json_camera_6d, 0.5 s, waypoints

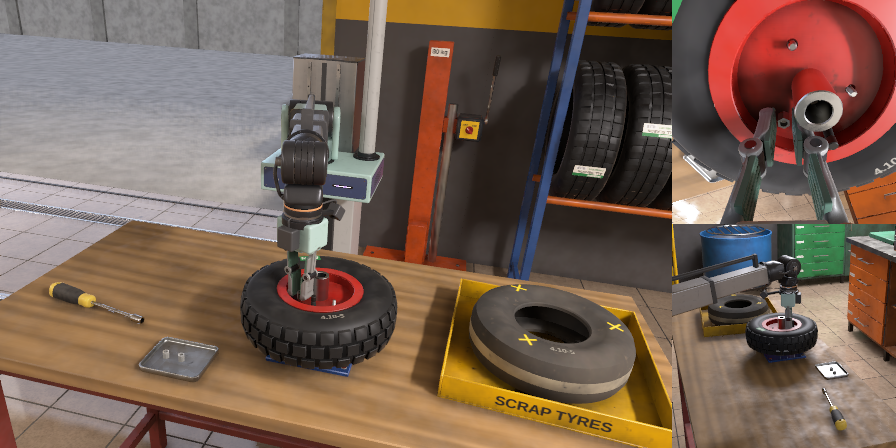R -62 112 909, -5 92 39, 82 26 -52, 14. Base. Camera 586, 5 -92 -39
{"arm": {"position": [-0.062, 0.112, 0.909], "rotation": [0.577, -0.288, 0.765, 0.815, 0.263, -0.516], "gripper": 0.014}, "base": [0.000, 0.000, 0.000]}

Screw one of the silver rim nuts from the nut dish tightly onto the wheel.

{"arm": {"position": [-0.062, 0.112, 0.909], "rotation": [0.577, -0.288, 0.764, 0.815, 0.263, -0.516], "gripper": 0.000}, "base": [0.000, 0.000, 0.000]}
